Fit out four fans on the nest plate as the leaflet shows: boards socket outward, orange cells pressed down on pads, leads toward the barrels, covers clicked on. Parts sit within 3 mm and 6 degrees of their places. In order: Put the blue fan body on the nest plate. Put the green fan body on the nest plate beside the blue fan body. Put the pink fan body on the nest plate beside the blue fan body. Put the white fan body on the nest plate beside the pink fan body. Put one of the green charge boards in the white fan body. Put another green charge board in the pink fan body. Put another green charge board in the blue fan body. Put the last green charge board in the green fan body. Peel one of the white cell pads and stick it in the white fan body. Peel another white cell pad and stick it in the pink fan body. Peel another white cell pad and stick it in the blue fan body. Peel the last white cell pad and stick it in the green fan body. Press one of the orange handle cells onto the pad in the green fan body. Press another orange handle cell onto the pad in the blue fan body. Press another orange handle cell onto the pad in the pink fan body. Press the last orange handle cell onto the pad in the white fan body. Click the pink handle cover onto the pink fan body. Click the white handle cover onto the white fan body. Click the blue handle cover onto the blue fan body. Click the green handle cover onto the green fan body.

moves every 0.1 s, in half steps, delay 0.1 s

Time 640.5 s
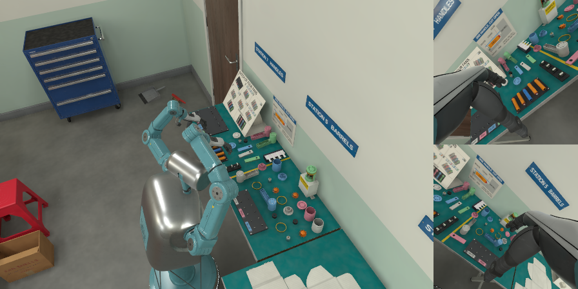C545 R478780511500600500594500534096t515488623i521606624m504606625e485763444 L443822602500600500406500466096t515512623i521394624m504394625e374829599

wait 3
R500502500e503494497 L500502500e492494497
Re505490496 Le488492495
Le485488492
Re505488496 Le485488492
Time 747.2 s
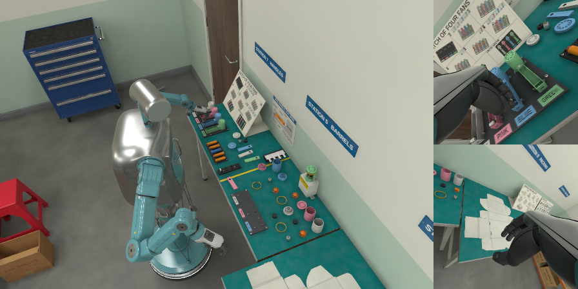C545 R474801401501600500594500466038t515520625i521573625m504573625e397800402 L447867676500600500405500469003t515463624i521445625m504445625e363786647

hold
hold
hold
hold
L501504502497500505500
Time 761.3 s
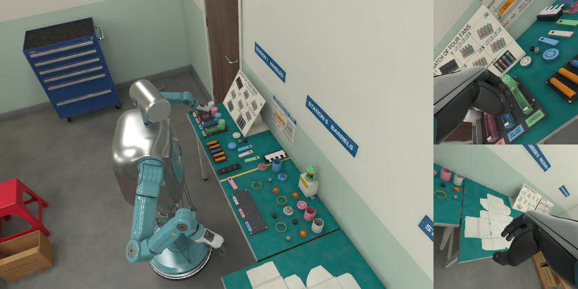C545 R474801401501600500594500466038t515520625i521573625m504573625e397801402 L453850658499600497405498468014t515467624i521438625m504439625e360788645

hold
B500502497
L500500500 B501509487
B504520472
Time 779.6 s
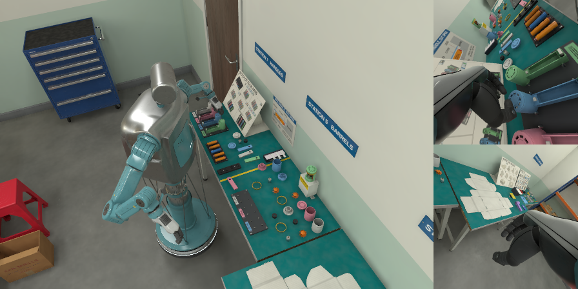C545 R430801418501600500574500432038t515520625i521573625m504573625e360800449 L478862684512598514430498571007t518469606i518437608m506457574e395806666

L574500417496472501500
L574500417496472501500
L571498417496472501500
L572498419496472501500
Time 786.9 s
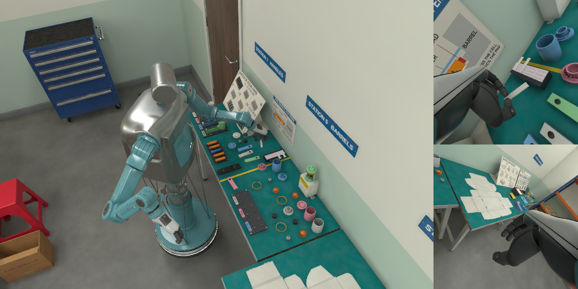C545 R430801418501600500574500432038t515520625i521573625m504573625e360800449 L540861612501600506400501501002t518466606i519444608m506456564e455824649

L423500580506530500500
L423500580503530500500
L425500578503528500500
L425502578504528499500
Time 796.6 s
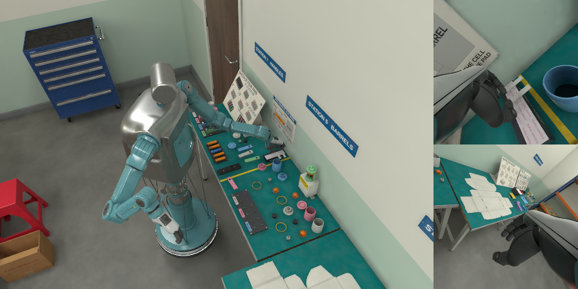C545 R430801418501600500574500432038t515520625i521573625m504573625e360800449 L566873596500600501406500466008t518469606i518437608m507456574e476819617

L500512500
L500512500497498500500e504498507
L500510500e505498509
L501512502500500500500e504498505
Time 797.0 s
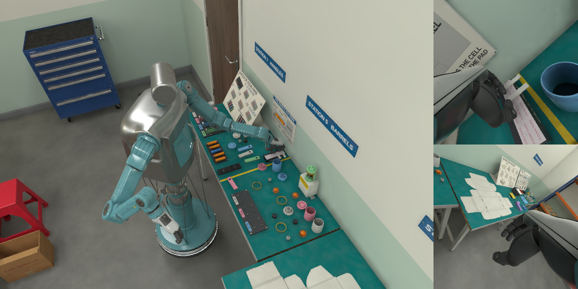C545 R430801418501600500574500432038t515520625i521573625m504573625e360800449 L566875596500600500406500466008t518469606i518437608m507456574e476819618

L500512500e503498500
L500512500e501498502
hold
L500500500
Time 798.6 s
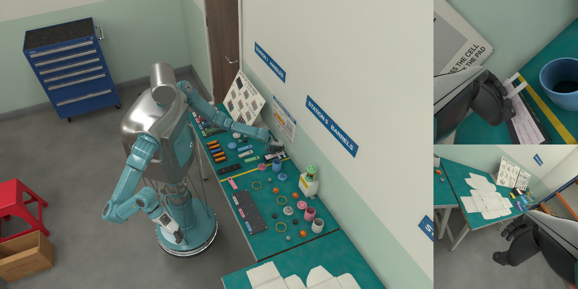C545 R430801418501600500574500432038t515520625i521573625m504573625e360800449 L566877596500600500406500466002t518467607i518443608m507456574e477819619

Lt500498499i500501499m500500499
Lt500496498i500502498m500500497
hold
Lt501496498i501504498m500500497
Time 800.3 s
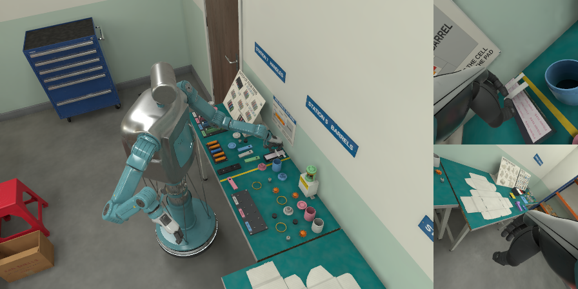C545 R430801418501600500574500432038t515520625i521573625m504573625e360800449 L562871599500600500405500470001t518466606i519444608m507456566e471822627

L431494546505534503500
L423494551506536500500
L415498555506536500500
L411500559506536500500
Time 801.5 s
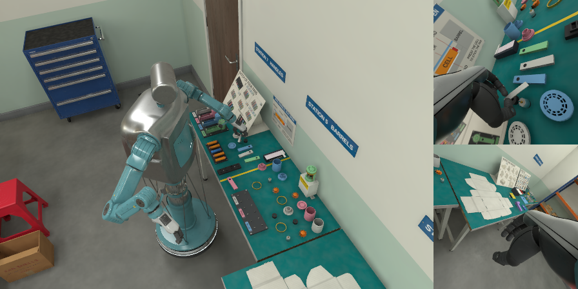C545 R430801418501600500574500432038t515520625i521573625m504573625e360801449 L509868634505599511409500541001t518466606i519444608m507456566e430801681

L418500552504530499500e458408537
L431500546504526499500
L440500541504524499500e456456507
L448502537504522499500e430490489
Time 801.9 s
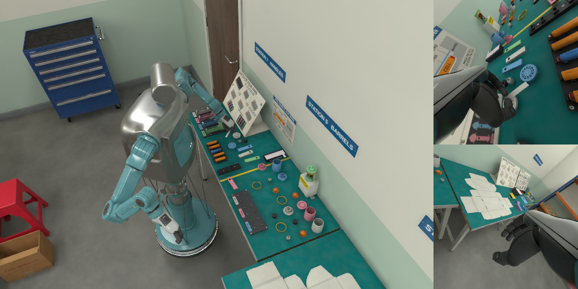C545 R430801418501600500574500432038t515520625i521573625m504573625e360800449 L491868646511599512422501562001t518466606i519444608m507456566e417780690

L455500536504520499500e418514476
L459500533504520499500e421520470
L458500531502522499500e429520467
L452500539503526497500e429520461
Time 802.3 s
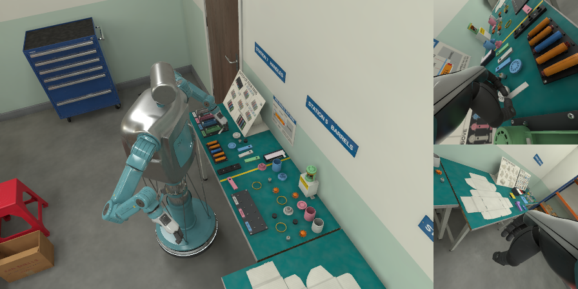C545 R430801418501600500574500432038t515520625i521573625m504573625e360800449 L481868653514598513432500573001t518466606i519444608m507456566e401783684

L443500550503530497500e428518457
L434498565503528497500e433522450
L435496578502524496500e442530445
L448498587502528496500e470540457
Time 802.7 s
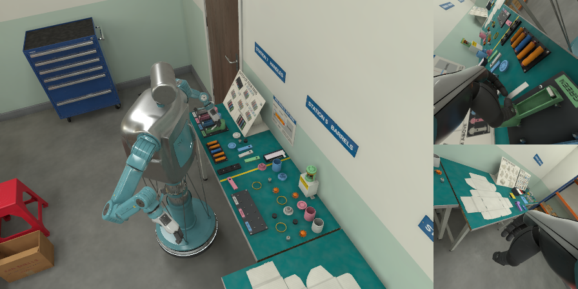C545 R430801418501600500574500432038t515520625i521573625m504573625e360800449 L469867665518598512447500585001t518466606i519444608m507456566e386788673

R500500500 L466500585502532496500e502546475
L481512567503524497500e518544487
L490522540503516500500t499497498m500500499e521538490
L497518518e516522497
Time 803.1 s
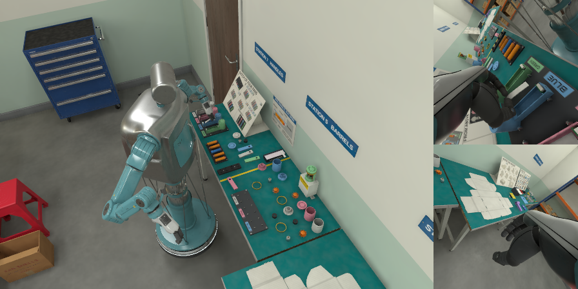C545 R430801418501600500574500432038t515520625i521573625m504573625e360800449 L462868679524597508462501593001t518466606i519444608m507456566e387795669

Le506508498
hold
hold
hold
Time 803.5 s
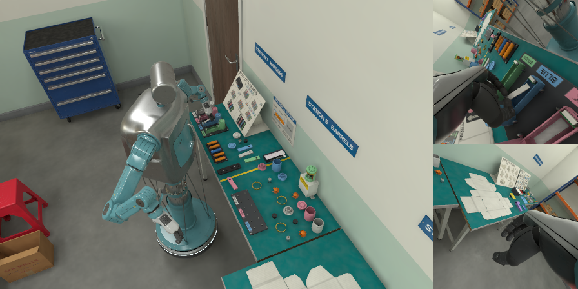C545 R430801418501600500574500432038t515520625i521573625m504573625e360800449 L462870681523597508466500594001t517466606i519443608m507456565e389798668

L500504500499494498500
L500508500496488498500e496518483
L500510500e499524480
L501510502e503520485
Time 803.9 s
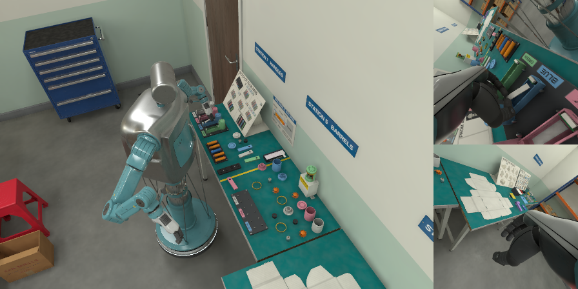C545 R430801418501600500574500432038t515520625i521573625m504573625e360800449 L462871681524597508462502592001t517466606i519443608m507456565e388800667

L501510502
L500510500
L500508500
L500508500
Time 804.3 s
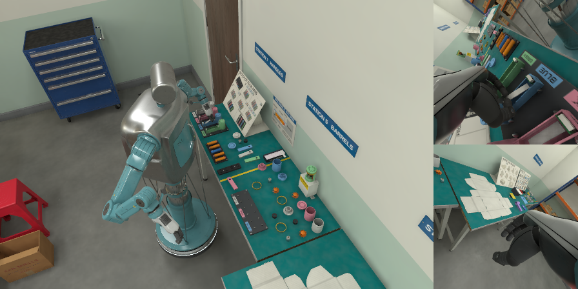C545 R430801418501600500574500432038t515520625i521573625m504573625e360800449 L462873681523597508461502592001t517466606i519443608m507456565e389803665

L500510500
L500510500
hold
hold
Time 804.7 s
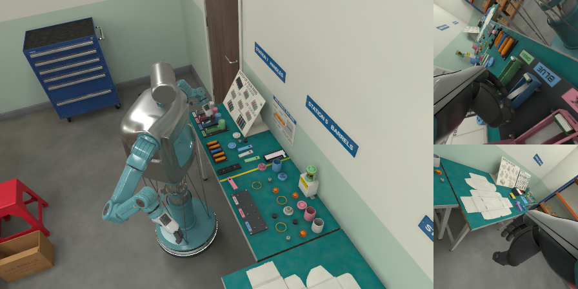C545 R430801418501600500574500432038t515520625i521573625m504573625e360800449 L462875681524597508461502592001t517466606i519443608m507456565e390804664

hold
Lt500498499i500502499
Lt501500500i500501500
Lt500501500i500499500
Lt500502500i500498500
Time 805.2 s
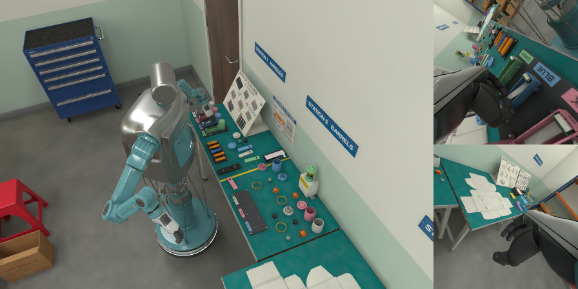C545 R430801418501600500574500432038t515520625i521573625m504573625e360800449 L462875681523597508461502592002t518466607i519443608m507456565e390804664

Lt500503500i500497500
Lt500502500i499495500m500501504
Lm500500506
Lt500499500m500500506
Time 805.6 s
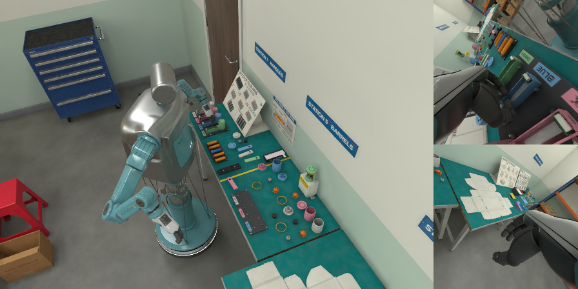C545 R430801418501600500574500432038t515520625i521573625m504573625e360800449 L462875681523597508461502592006t517469606i518439608m507457567e390804664

L500494500m500500505
L500484500m499500504
L500476500
L500472500
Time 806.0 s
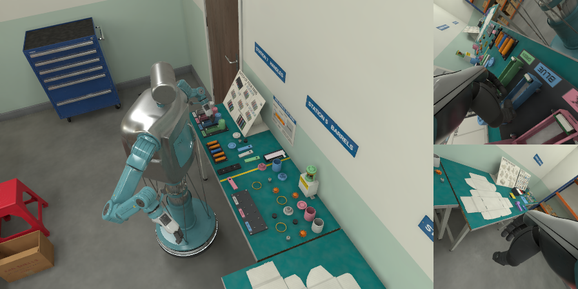C545 R430801418501600500574500432038t515520625i521573625m504573625e360800449 L462873681523597508461502592006t518468606i518438608m506457573e389803665

L500478500m500500501
L500488500
hold
hold
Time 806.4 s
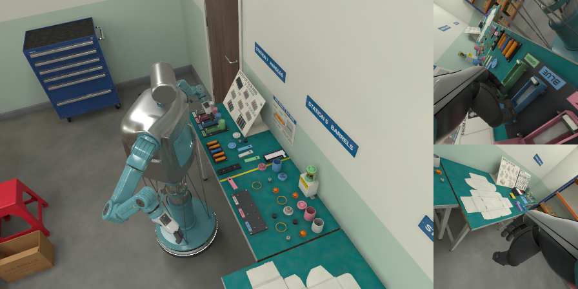C545 R430801418501600500574500432038t515520625i521573625m504573625e360800449 L462869681523597508461502592006t518468606i518437608m506457574e388801665

hold
L509486492t500506501i500495499
L520472480t499511500i499489499e498508491
L541474459502500499500t498515501i498485500e507524483
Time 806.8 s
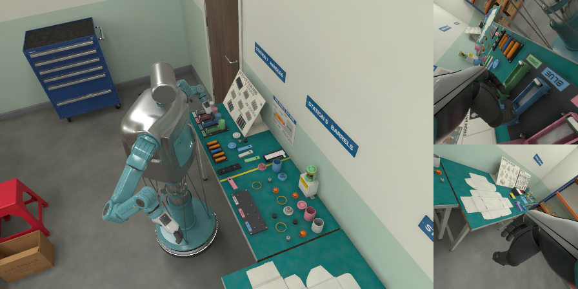C545 R430801418501600500574500432038t515520625i521573625m504573625e360800449 L464866680524597508461502592013t517473607i518433607m506457574e388802665

L561484439502500496500t496517507i498485507e518530487
L573492429502502496500t497511507e529528496
L575496425i499494506
L576500423500502497500t500503502
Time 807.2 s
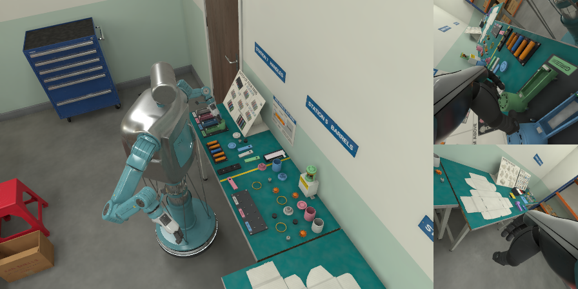C545 R430801418501600500574500432038t515520625i521573625m504573625e360800449 L478864665525596509461501592036t514488614i515418614m506457574e394808663

L576500423t501502501
L575502425500502497500t500501501e553524509
L575504425502502496500t501500501
L576502426
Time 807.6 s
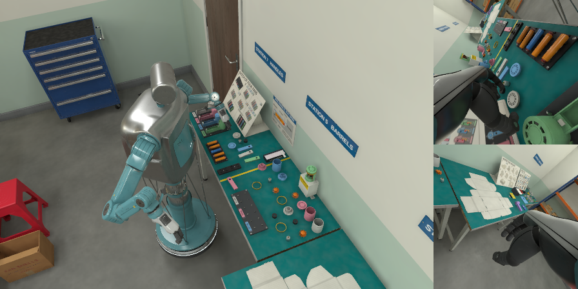C545 R430801418501600500574500432038t515520625i521573625m504573625e360800449 L495864649527596510463501593039t514490615i515417615m506457574e405813665

L575500425500500497500
L575500425500500497500
L575500425502502496500
L575502425e577532467
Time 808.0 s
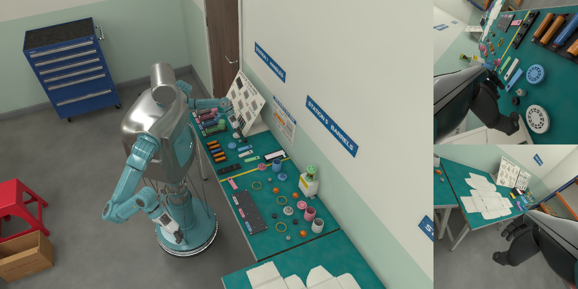C545 R430801418501600500574500432038t515520625i521573625m504573625e360800449 L509864635529595511463501593039t515490615i515417615m506457574e417819664

L575502425500502497500e578530459
L576502426500502497500e578526456
L576500426502502496500e579520453
L578500428e577516449
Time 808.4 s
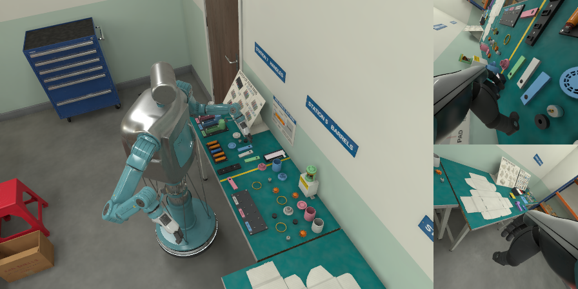C545 R430801418501600500574500432038t515520625i521573625m504573625e360800449 L528865618531594512464500593039t515490615i515417615m506457574e439826653

L579502429502502496500
L580504431
L583502436500502494500
L589504444
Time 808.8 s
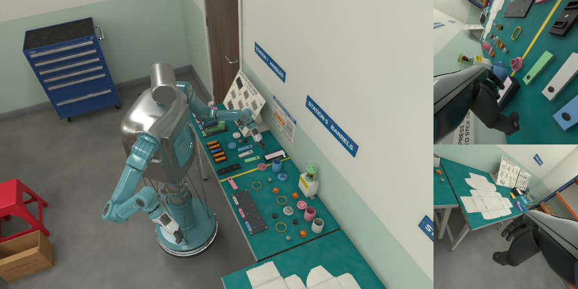C545 R430801418501600500574500432038t515520625i521573625m504573625e360800449 L545866603533594512465500594039t515490615i515417615m506457574e457826642

L593506454
L593514473500500497500
L587522491502502496500
L560528499
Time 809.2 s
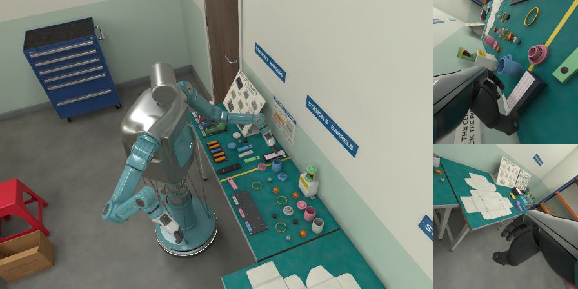C545 R430801418501600500574500432038t515520625i521573625m504573625e360800449 L565869597535593513466500594039t515490615i515417615m506457574e475819631

L530528501
L508520501
hold
hold
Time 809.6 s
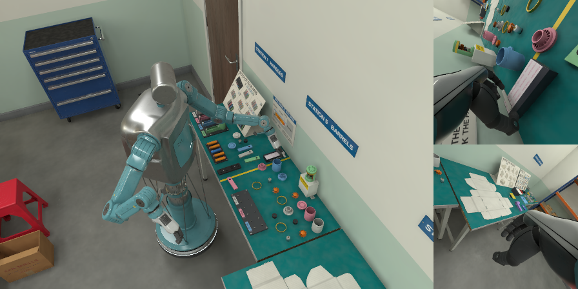C545 R430801418501600500574500432038t515520625i521573625m504573625e360800449 L569872597535593513467500594039t515490615i515417615m506457574e478817628

hold
L496518498
L493534495
L493536495
L497528500
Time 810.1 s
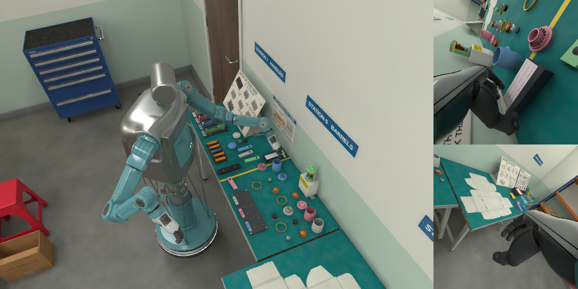C545 R430801418501600500574500432038t515520625i521573625m504573625e360800449 L568877596535593513466500594039t515490615i515417615m506457574e478817627

L500516500
hold
hold
Lt500497496i500503496
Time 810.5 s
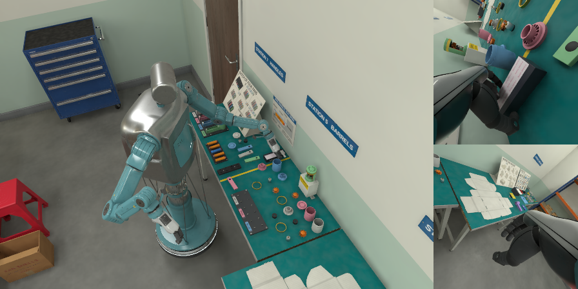C545 R430801418501600500574500432038t515520625i521573625m504573625e360800449 L568880596535593513466500594038t515490614i515417615m506457574e478817626

Lt501495493i501505493
Lt501495493i501504493
Lt501496495i501504496
Lt501496498i501504499
Lt500495499i500504500
Lt500499500i500501500
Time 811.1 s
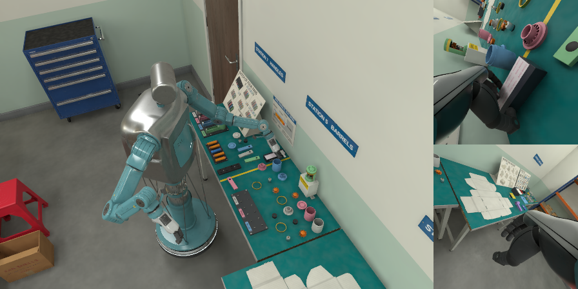C545 R430801418501600500574500432038t515520625i521573625m504573625e360800449 L568880596535593513466500594029t516484607i516423608m506457574e478817626

Lt500496499i500503498m500500499
Lt501493498i501507497m500500497
Lt500491498i501509497
Lm500500497
Lt500491498i501510498m500500497
Lt501491498m500500497
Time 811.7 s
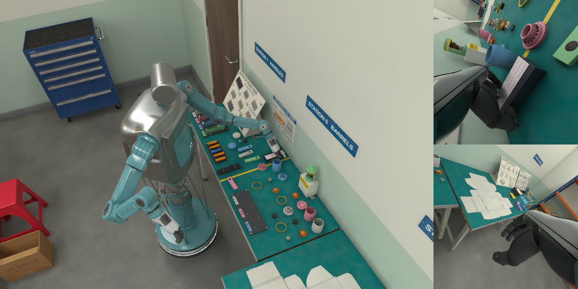C545 R430801418501600500574500432038t515520625i521573625m504573625e360800449 L568880596535593513466500594027t516482607i516424607m506457570e478817626

Lm500500497
Lm500500497
hold
L497500500500496500500m500500497
L496500501500494500500
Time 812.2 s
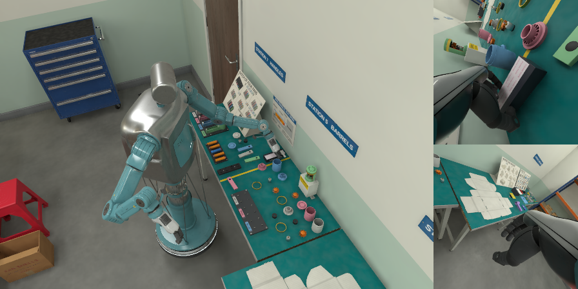C545 R430801418501600500574500432038t515520625i521573625m504573625e360800449 L568880596535593513466500594027t516482607i516425608m506456566e478817626

L493500501500488500500
L489500502500484500500m500499498
L485500505500480500500
L482500507500478500500
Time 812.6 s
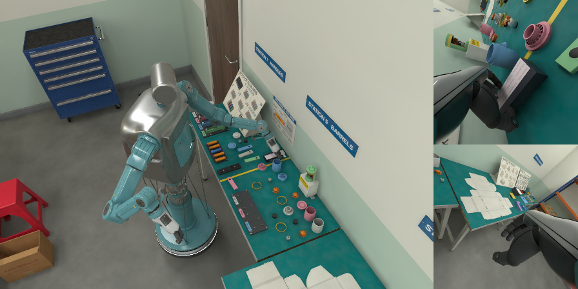C545 R430801418501600500574500432038t515520625i521573625m504573625e360800449 L567879596534593516456501590027t514481607i516423609m506456563e474820627

L478502508500476500500e465524493
L478502508500476500500
L480502507501478502500
L480504507501482502500
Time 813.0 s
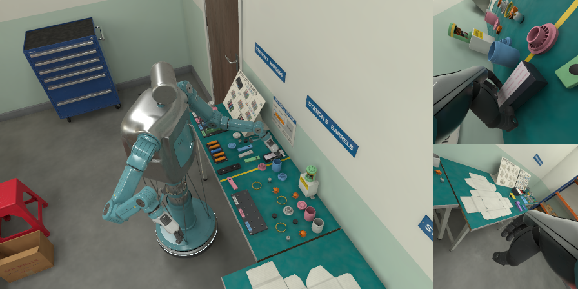C545 R430801418501600500574500432038t515520625i521573625m504573625e360800449 L564879597531593521442501582027t514480607i515421609m506455563e469824625

L482504507501486502500
L484504506501490502500
hold
hold
